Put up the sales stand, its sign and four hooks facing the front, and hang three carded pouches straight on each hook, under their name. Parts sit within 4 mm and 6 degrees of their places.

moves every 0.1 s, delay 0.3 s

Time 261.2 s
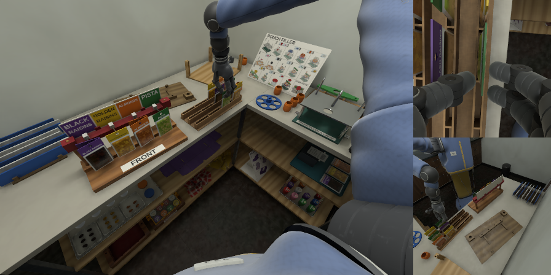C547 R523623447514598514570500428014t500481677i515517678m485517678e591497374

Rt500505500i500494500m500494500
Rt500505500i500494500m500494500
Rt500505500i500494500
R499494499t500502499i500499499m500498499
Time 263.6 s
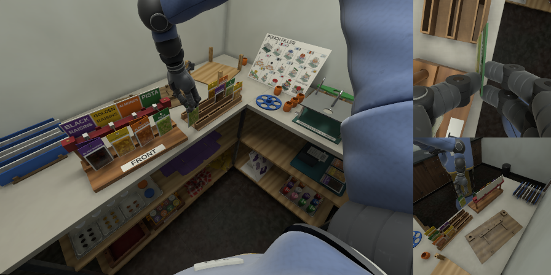C547 R478608396514598516579499439000t500489676i515510678m485508678e567481372

R463501476500498500500e464498497
R469501488500498501500e472504500
R477500499499498501500
R485499505
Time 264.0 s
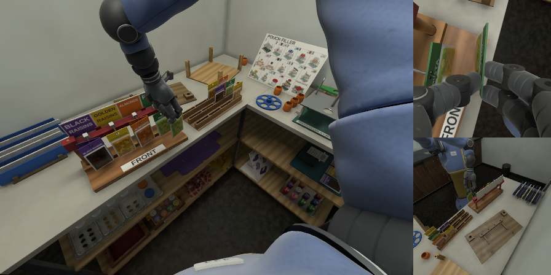C547 R461610381514598516581498442000t500489676i515510678m485508678e548476370

R493499503500499500500
hold
hold
hold
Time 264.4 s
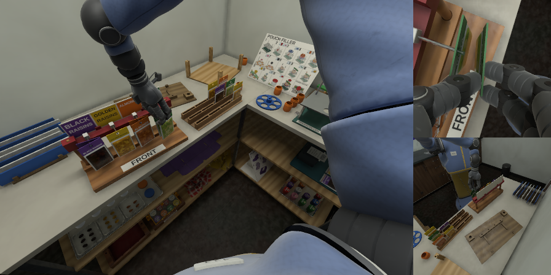C547 R452610381513598515583498444000t500489676i515510678m485508678e538477369

R497499502499500499500
R495499504498499498500
R494498504498499498500
R495498504499499498500
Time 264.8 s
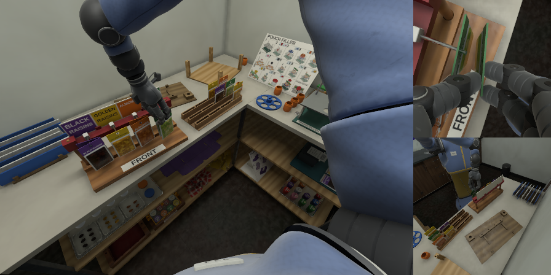C547 R452610381513598515583498444000t500489676i515510678m485508678e537477369

R495498504
R495498504500499499500
R496499503
R496500503500500500500
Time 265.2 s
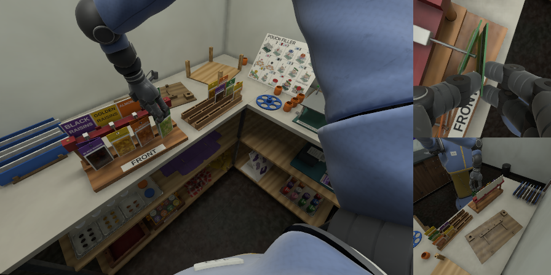C547 R450610384516598513584494445000t500489676i515510678m485508678e534477369

R496499503
R496499502
hold
hold
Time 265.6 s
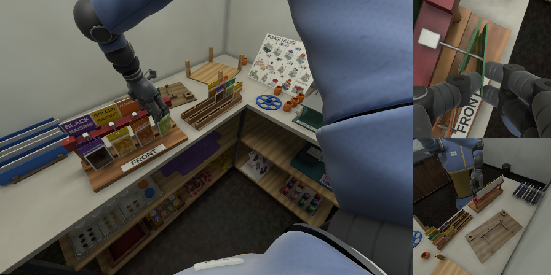C547 R449610386516598513584493446000t500489676i515510678m485508678e532478369

hold
hold
R499499499
hold
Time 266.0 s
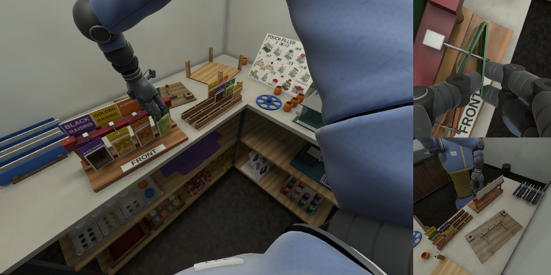C547 R448610386516598513584493446000t500489676i515510678m485508678e531478369

hold
hold
hold
Rt500504498i500497499m500497498
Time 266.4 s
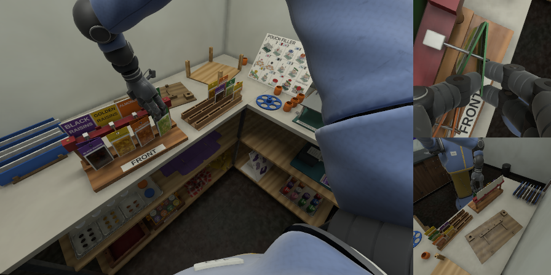C547 R448610387516598513584493446000t500489676i515510678m485508678e531478369

Rt500501500i500499500m500499500
Rt500498500i500502500m500501500
Rt500497500i500503500m500503500
Rt500496500i500504500m500504500
Rt500494500i500506500m500508500
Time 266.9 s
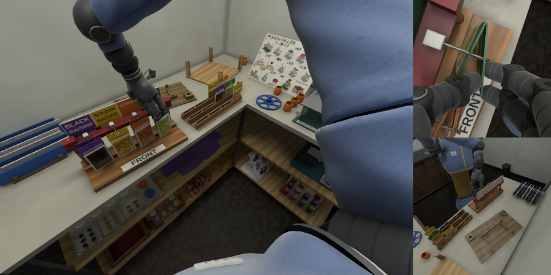C547 R448610387516598513584493446000t500489676i515510678m485509678e531478369

hold
hold
hold
hold
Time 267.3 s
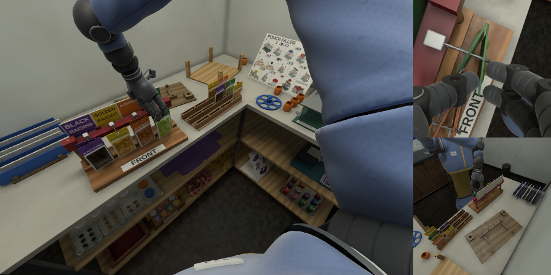C547 R448610387516598513584493446007t500484676i515514678m485513678e531478369

R500494499
R500485499
R501479501500501500500
R505478504500502500500e508489495
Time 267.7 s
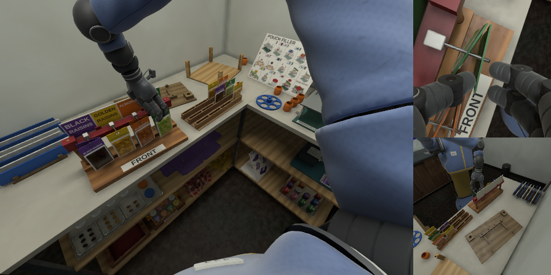C547 R448610387516598513584493446014t500481676i515517678m485518678e531478369

R512482512500502500500e514491496
R520486521501502500500
R528491529501503501500
R532495534501503501500
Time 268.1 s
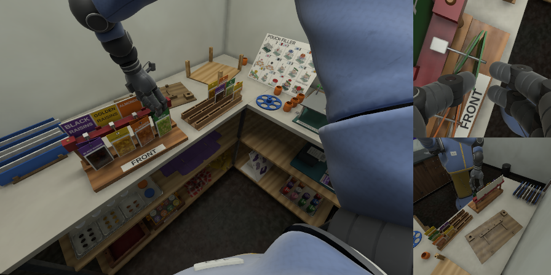C547 R449603388516598512583493444014t500481676i515517678m485518678e534474367

R534499536501503500500
R534501536501503500500e525505505
R532503536501502500500e524506505
R533504535501502500500e523509505
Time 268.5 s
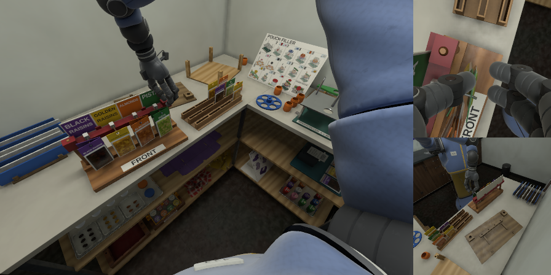C547 R461599400515598513581495441014t500481676i515517678m485518678e546473367

R534506536501503500500e522511506
R533506537502503500500e521511506
R533507537502503500500e519512506
R533508535501502500500e518513506
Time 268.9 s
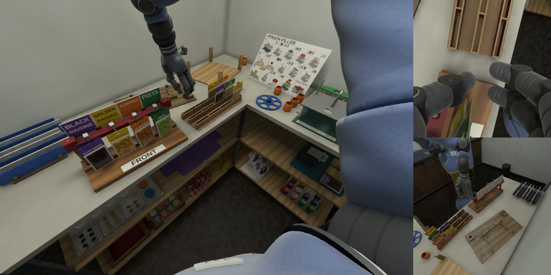C547 R476601416515598512578496438014t500481676i515517678m485518678e557476369

R533507535501502501500e517513506
R533507536502503501500e515513506
R533507536502503500500
R532508535501503500500
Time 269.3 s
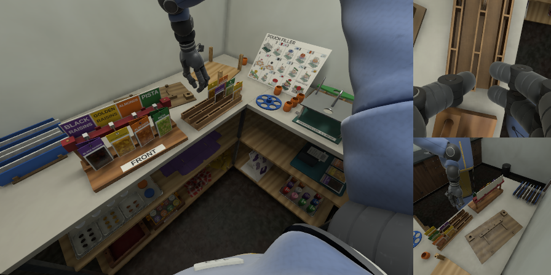C547 R491605433515598513576497435014t500481676i515517678m485518678e566480371

R529510530502504501500e517527511
R523514523502504501500e517530512
R516516515
R506516506501501500500
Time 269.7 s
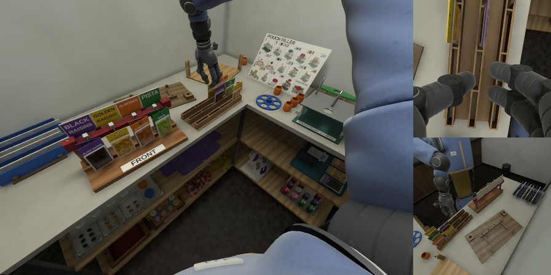C547 R506609449514598513573498431014t500481676i515517678m485518678e572485373

R500512500
R499505498501501500500
hold
hold
